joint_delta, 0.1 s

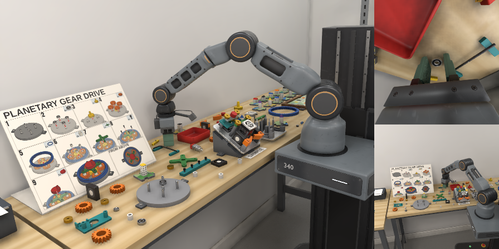R joints 61 49 76 0 55 -24, 325 -488 16, 0 0 -100, 61 79 0, 31. Torso joints 475. Base. Camera 1126 551 482, -63 -72 -29, -74 67 -7

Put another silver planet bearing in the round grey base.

R500505500500495500500 B500500500
